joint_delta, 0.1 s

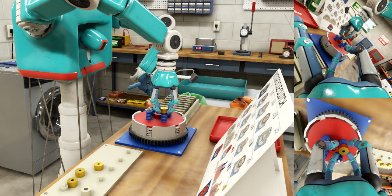R joints 97 54 -110 97 -76 60 0, 477 -238 961, 0 -1 -100, -57 -82 1, 33, tips 0 -23 123, 23 0 123, 0 23 123, -23 0 123. L joints 84 25 -127 113 -55 -72 -39, 388 -44 979, 52 -85 1, 0 2 100, 12, tips 0 13 123, 96 0 109, 0 -13 123, -93 0 111. Torso joints 509. Base. Camera 657 -1074 1242, -26 92 -28, 96 28 2

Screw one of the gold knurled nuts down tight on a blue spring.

R480507528501485514247501t500499500i500500499m500500500r500500500 L500500500500500500500499t500500500i500500500m500500500r497500497 B500500500
